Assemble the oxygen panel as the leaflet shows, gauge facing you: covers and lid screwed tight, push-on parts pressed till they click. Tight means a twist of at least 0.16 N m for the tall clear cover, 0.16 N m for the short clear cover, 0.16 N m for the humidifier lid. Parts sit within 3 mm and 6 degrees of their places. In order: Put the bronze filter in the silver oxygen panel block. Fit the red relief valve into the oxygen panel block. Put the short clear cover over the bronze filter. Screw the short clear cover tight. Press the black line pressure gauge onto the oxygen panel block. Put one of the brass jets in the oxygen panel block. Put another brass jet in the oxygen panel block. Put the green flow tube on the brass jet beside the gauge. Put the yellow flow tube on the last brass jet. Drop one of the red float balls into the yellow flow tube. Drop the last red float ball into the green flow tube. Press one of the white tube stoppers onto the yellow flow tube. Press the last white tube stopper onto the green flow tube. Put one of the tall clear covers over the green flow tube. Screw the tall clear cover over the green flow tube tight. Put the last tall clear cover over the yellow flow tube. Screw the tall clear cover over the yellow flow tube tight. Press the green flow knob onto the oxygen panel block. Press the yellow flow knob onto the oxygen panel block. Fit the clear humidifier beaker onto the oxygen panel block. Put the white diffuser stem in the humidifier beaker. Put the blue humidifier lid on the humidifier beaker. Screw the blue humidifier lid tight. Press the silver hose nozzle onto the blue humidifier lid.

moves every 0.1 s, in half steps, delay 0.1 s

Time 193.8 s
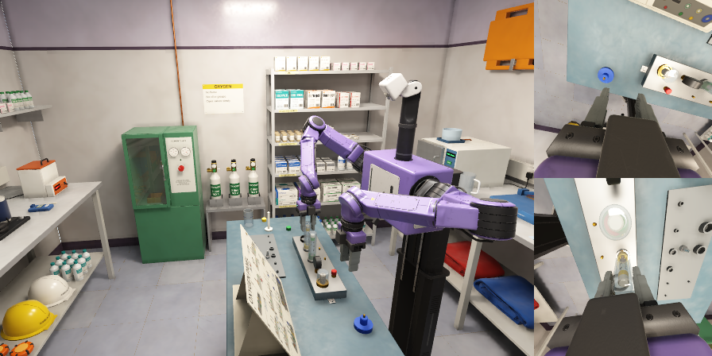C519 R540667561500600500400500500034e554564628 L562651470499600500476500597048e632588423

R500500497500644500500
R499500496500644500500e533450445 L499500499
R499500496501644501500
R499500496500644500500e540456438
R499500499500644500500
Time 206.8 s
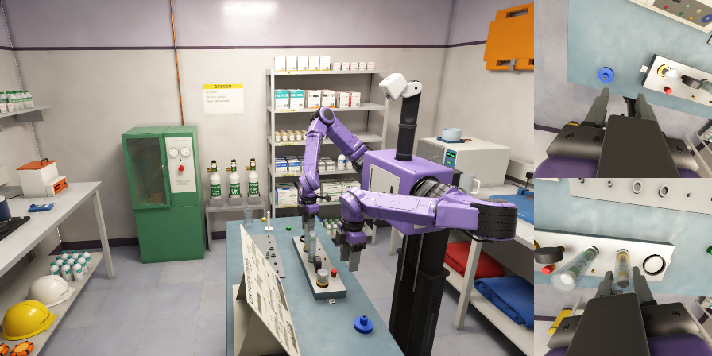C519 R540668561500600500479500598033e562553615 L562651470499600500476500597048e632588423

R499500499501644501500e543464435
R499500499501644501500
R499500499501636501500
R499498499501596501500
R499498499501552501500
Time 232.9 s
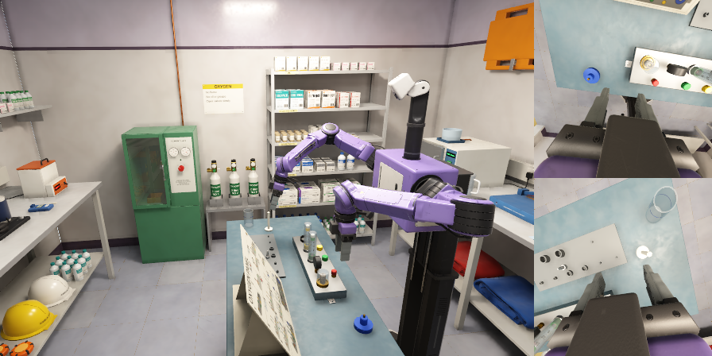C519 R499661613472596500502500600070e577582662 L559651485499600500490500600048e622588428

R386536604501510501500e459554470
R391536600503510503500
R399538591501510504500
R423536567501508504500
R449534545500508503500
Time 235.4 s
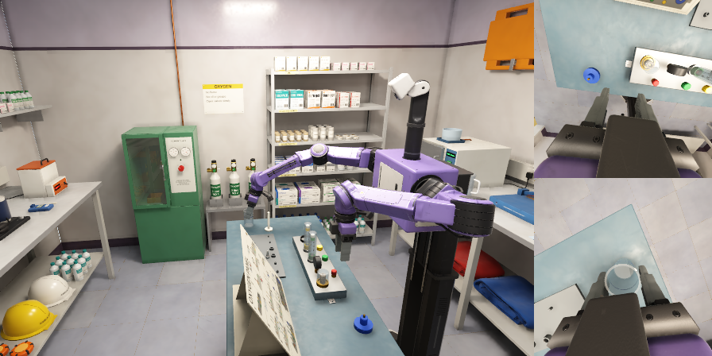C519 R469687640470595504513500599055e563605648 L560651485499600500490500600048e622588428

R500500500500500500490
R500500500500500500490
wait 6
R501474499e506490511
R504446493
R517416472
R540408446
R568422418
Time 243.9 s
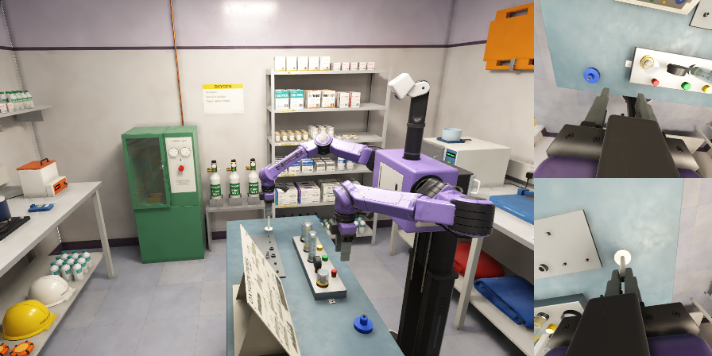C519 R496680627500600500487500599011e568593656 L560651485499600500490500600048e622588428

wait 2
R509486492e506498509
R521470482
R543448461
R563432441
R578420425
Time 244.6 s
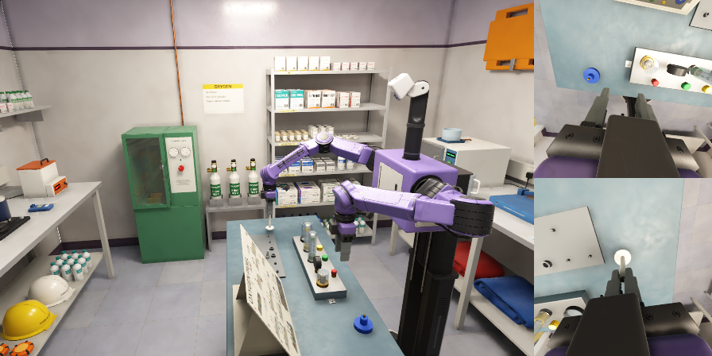C519 R499676624499600501487499599011e570591658 L559651485499600500490500600048e622588428

R587416417e531442511
R590414414e530444507
R592414414e528446503
R592414414
R594416413
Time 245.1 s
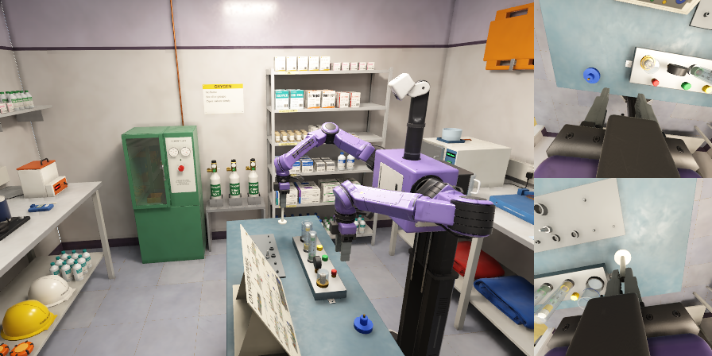C519 R516659608499600501487499599011e577578661 L559651485499600500490500600048e622588428

R595422411
R595430411e520446475
R585452421e511460475
R571478432
R547510456497500497500
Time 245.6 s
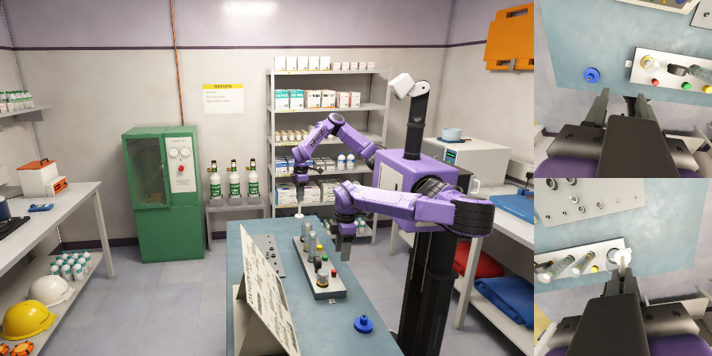C519 R535643590499600501487499599011e581567657 L560651485499600500490500600048e622588428

R526532475
R510532490
hold
hold
hold
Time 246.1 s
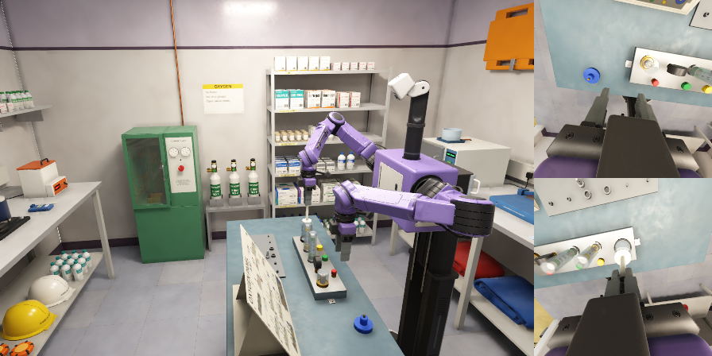C519 R542647584500600500487500599011e580566654 L559651485499600500490500600048e622588428

hold
R500500500
R501504501
R501508501503500500500
R503512500
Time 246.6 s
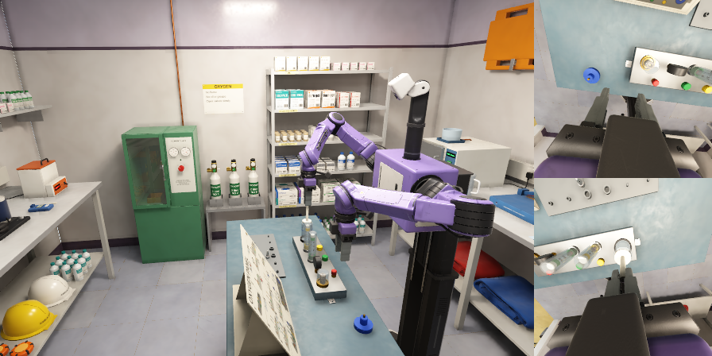C519 R542647584500600500487500599011e580566654 L559651485499600500490500600048e622588428

R503514500
R501514499
R500512500
hold
hold
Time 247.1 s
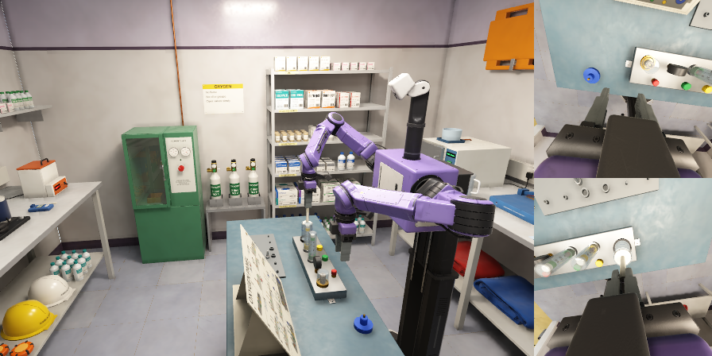C519 R542650584500600501487499599011e579566653 L559651485499600500490500600048e622588428

hold
R501518501
R501538501e487518501
R501556501
R500562500
R500562500
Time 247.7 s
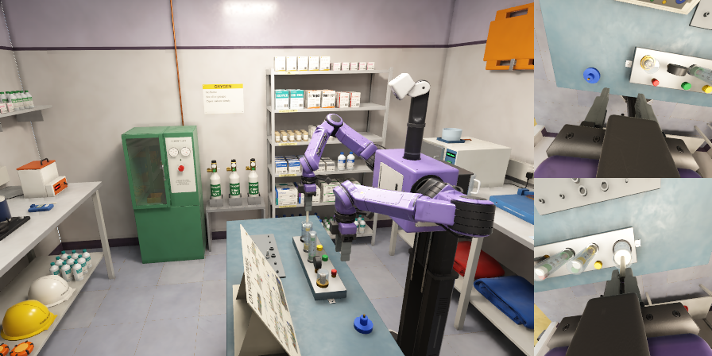C519 R542655584500600501487499599011e577568653 L560651485499600500490500600048e622588428

R500562500
R500558500499500501500e480526494
R500552500e482526496
R500536500
hold
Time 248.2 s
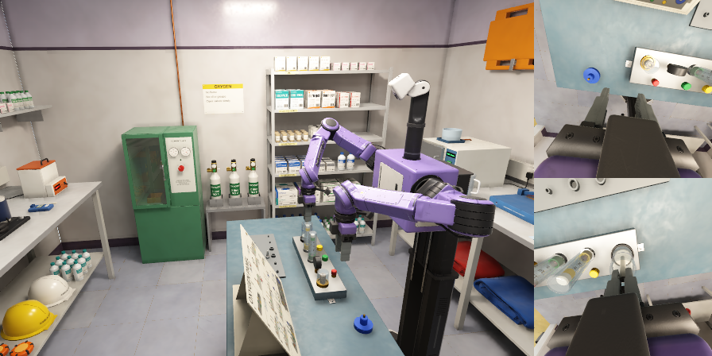C519 R542668584500600501487499599011e573573651 L560651485499600500490500600048e622588428

hold
hold
hold
hold
R500502500500500500516 L490514484
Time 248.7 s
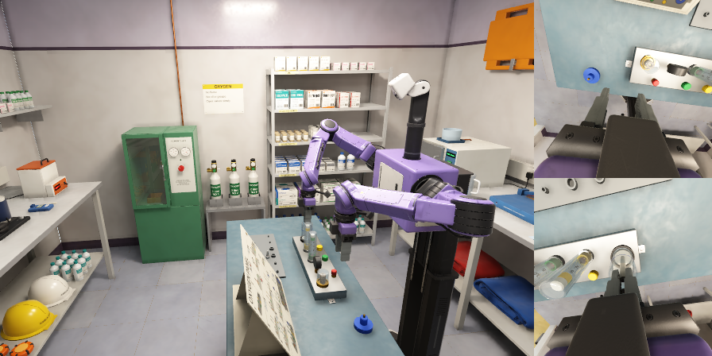C519 R542670584500600500487500599011e572574651 L560651485499600500490500600048e622588428

L485532465500498500494
L489560435
R501494499 L505580414500496500500
R501472499501504496500 L530594403
R504448501500512489500 L556598406499496499500
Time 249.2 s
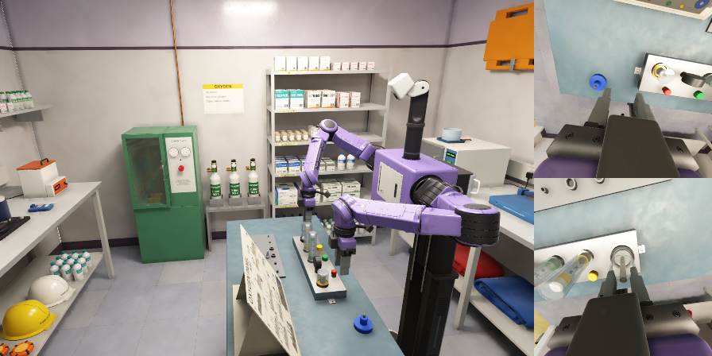C519 R542670584500600500487500599027e572574651 L558661474500600500489500599042e625593426

R508434509500534469500e511484503 L577596418
R513436516497558446500e504496501 L584592434
R514456523492576429500e497518511 L570580457
R511474526483586421540e496536527 L545566475
R507494527474588422540e500556548 L521540490
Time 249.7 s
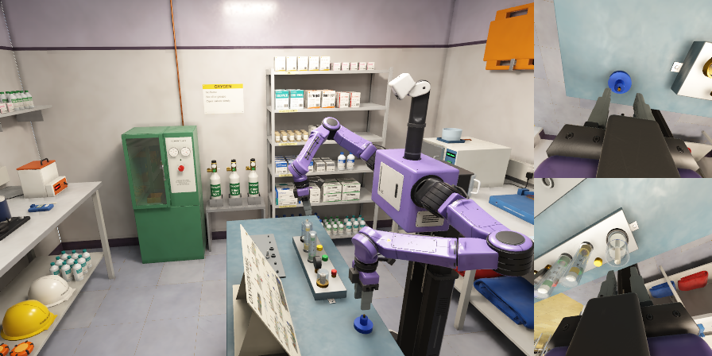C519 R544658586529596493520501598027e574572652 L573680459500600500487500599042e646611424

R501504530465588425540e511572568
R498516530455588432515e524582581
R496522530447588437500e539594591
R491534525438588446500 L500498500500498500500
R487546524432586454500 L500500500
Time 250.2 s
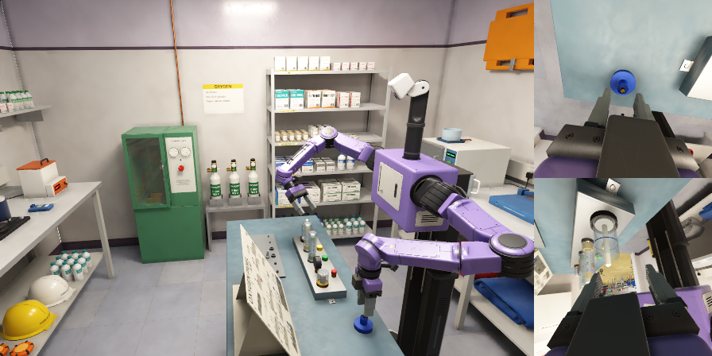C519 R544660592551563441575500566078e577586665 L574684458500600500487500599042e649613424

R483570520432582466500
R480590517435576474500
R486594511453558484500
R490582507470538493500
R496550501486518497500
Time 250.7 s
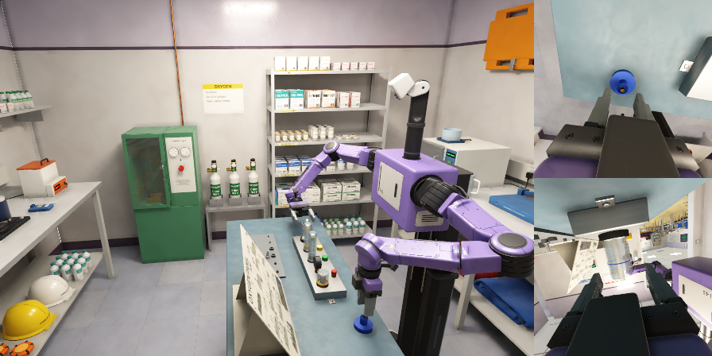C519 R541677596516518403599499516078e586610677 L574684458500600500487500599042e649613424

hold
hold
R501502499
hold
hold
R502502482501500501500 L500524500
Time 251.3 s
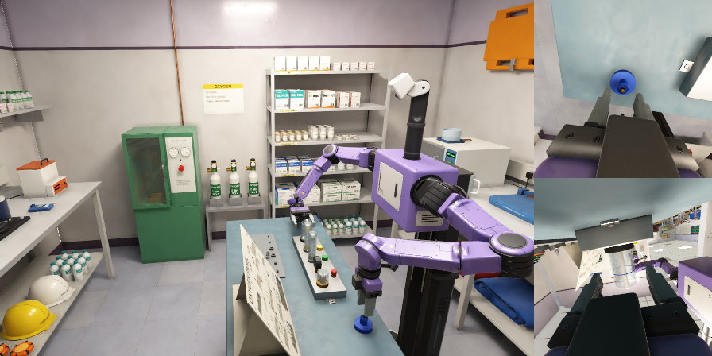C519 R541680596513515402599499513078e586612676 L574684458500600500487500599042e649613424

R503504460 L500550500
R506508441 L501568499
R507510434 L501568499
R509510435 L501546499
R507508445 L500524500
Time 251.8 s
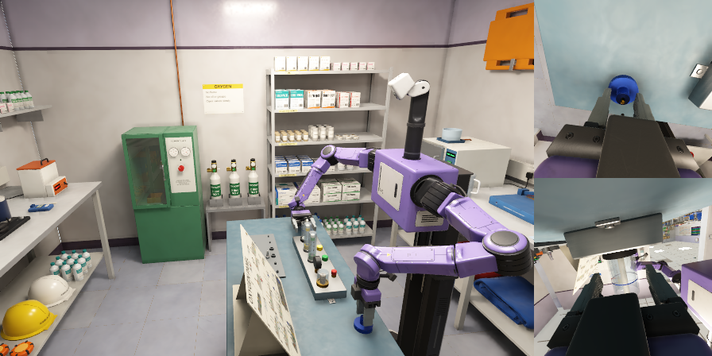C519 R542682585513515402599500513078e582613673 L574696458501600500487500599042e644610423

R504504465
R503502483
hold
hold
hold
R500500500500500500460 L500500500500502500460
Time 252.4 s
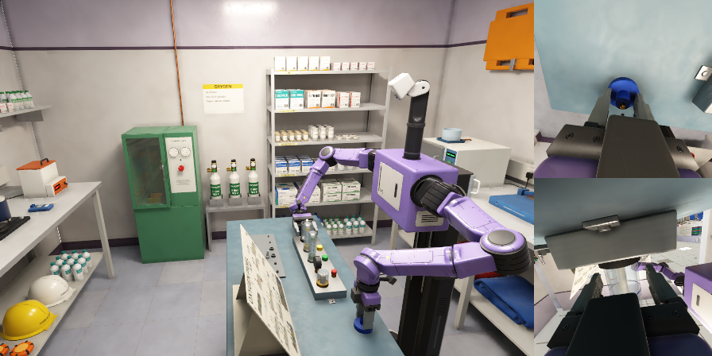C519 R542682580513516402599500513078e580614672 L574696458500600500487500599042e644610423

R500500500500500500460 L500500500500502500460
R500500500500500500460 L500500500500500500473
R500500500500500500460
R500500500500500500490
R500500500500500500490
R500500500500500500490
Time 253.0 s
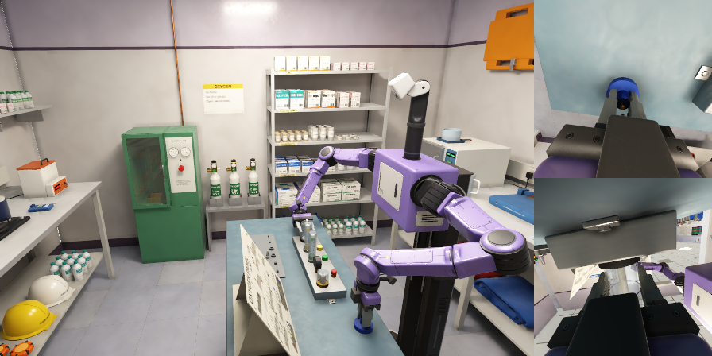C519 R542682580513516402599500513051e580614672 L574696458500600500487500599023e644610423

R500504500
hold
hold
L500500500
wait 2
L500474503
L499444507
L493406524500498500500
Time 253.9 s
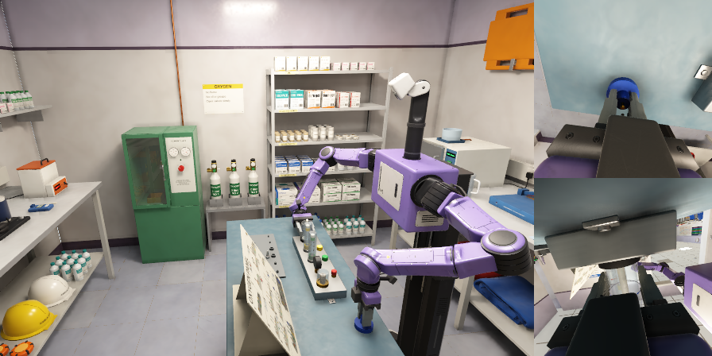C519 R542682580513516402599500513051e580614672 L574693458500600500487500599023e646611424

L487384544500496500500
L478380575500494500500
L473388600500492500500
L470406623499492499500
L465420636500492497500e367396522
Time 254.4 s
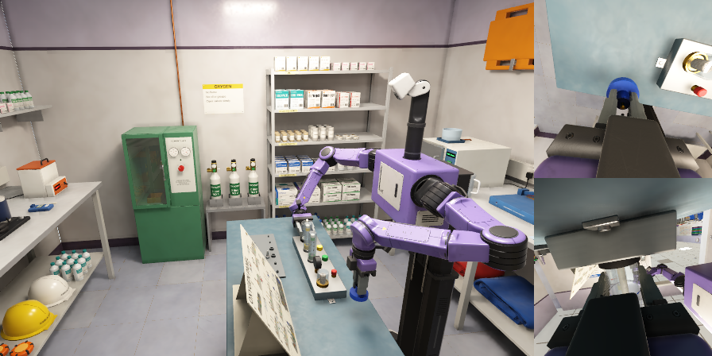C519 R542682580513516402599500513051e580614671 L571672471499600500483500599023e642607423

L462434644501492499500
L461442648503492500500
L461450651503492500500e365404580
L462454653503494500500e372414595
L461458654503494500500e381428607
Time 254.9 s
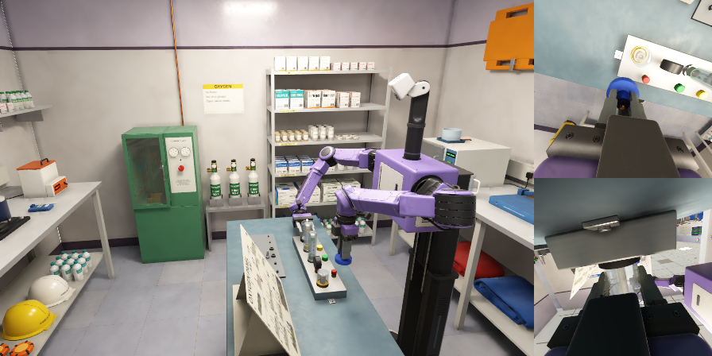C519 R542682580513516402599500513051e580614672 L563659500500600499477501597023e613585432

L460462655501494501500e390438617
L461466657503492500500e402450625
L460468658503492500500e413462631
L460470658503492500500e426472635
L460474658501494501500e436482640
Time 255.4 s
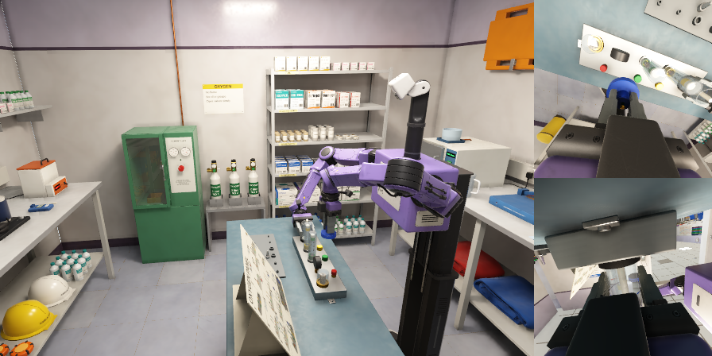C519 R542682580513516402599500513051e580614672 L555651532500600499472501596023e590572457

L460480658501494501500e444492643
L460486658501492501500e454502647
L458494660503492500500e462514647
L461508657504490501500e471528647
L464532643504492501500e478542637
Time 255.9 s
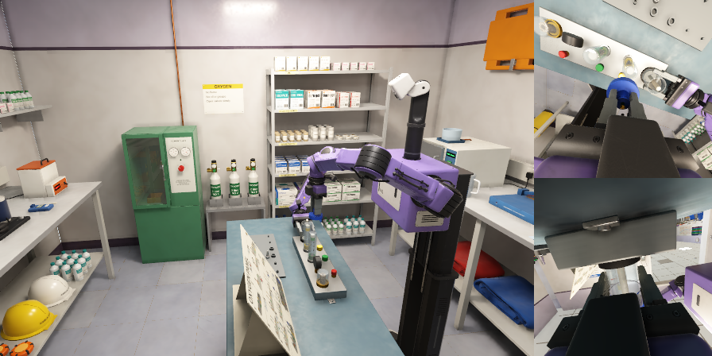C519 R542682580513515402599500513051e580614672 L546647568501600499467501594023e577571494

L471558619503490503500e482556619
L480570579
L488570542
L494548514501498501500
R500506500 L497526503
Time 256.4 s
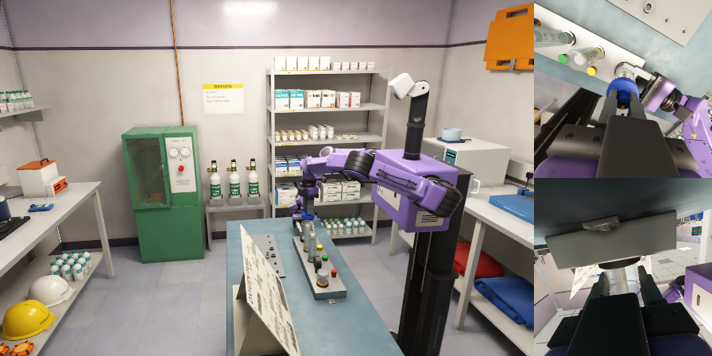C519 R542682580513515402599500513051e580614672 L542658584500600500462500593023e575580510

hold
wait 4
L497502500
hold
hold
hold
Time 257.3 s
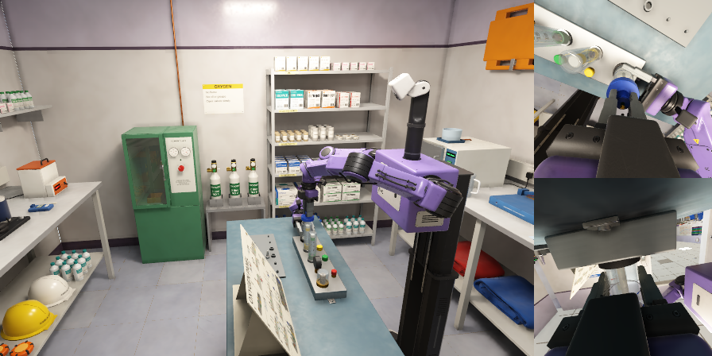C519 R542682580513515402599500513051e580614672 L542661584500600500462500593023e575581511

hold
L499504499501500501500
L497508497504500501500
L496512496
L496514496507500501500
L499514496
L500512497506500503500
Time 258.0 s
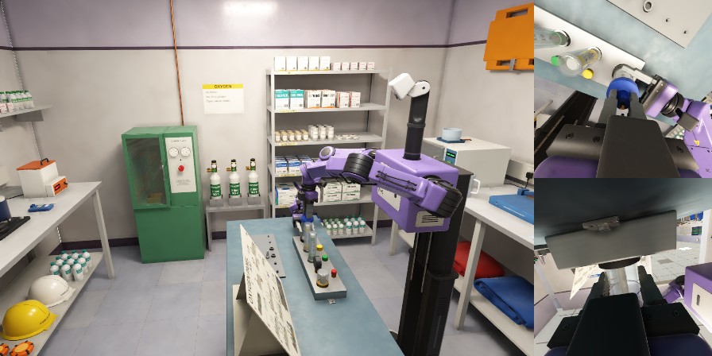C519 R542682580513515402599500513051e580614672 L542663584499600503462497592023e574582509

L500510497506500503500
L500508500
L499508499
L500508500
L499508501
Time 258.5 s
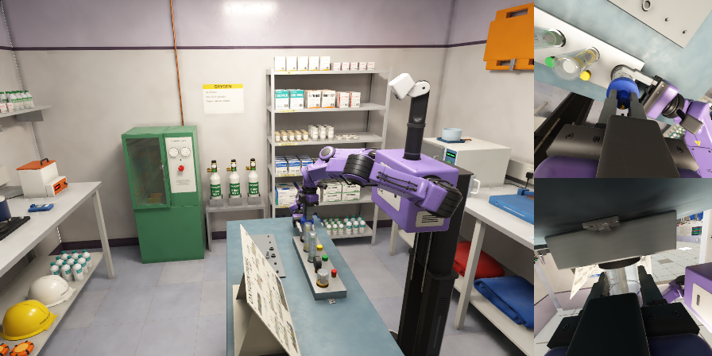C519 R542682580513515402599500513051e580614672 L542664583497600506462494592023e574582507

L497506503499500499500
L496504504497500497500
L496502504494500497500
L497502506493500496500
L497504503493500499500
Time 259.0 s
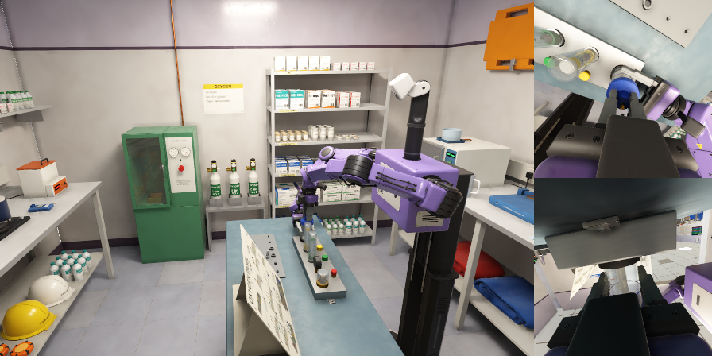C519 R542682580513515402599500513051e580614672 L542665584499600504462496592023e574583510

L499504501493500499500
L497506500497500500500e499506504
L499506499e496510499
L499508499
hold
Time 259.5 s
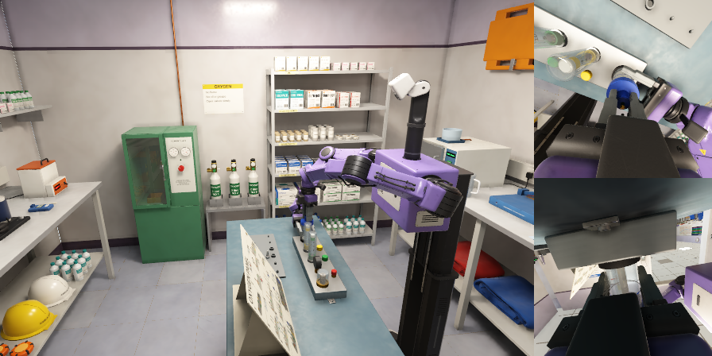C519 R542682580513515402599500513051e580614672 L542666584500600500462500593023e574584511

hold
hold
L497502500500544500500
L497504500500590500500e489530486
L497504500500628500500
L497504500500640500500e485548482
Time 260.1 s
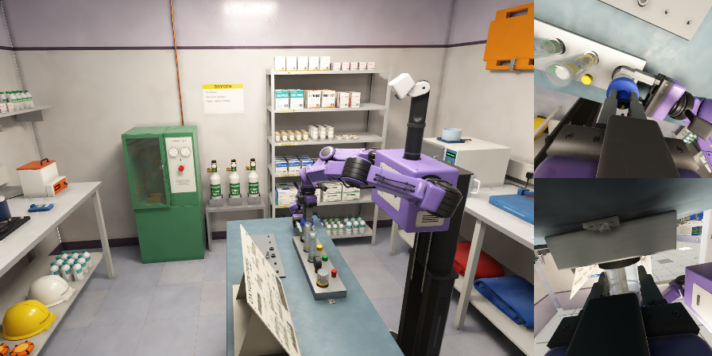C519 R542682580513515402599500513051e580614672 L542667584500600500481500598023e573586510

L497504500500642500500
L497504500500642500500e489548483
L497504500500642500500
L499502501500642500500e492548489
L499502501500642500500
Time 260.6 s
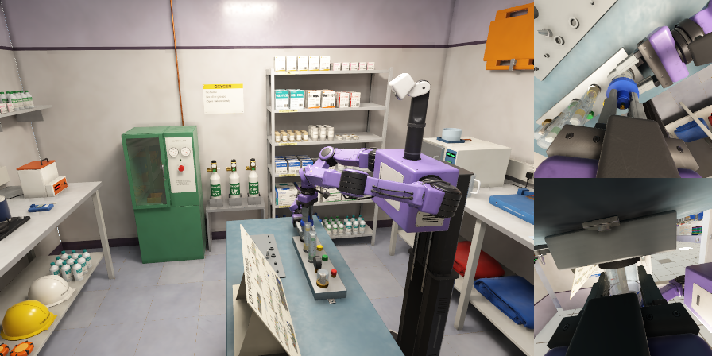C519 R542682580513515402599500513051e580614672 L542667584500600500580500561023e570597506

L499502501500642500500e494548494
L499502501500642500500
L499502501500640500500e496546493
L499502501500640500500
L499502501500640500500e500546500
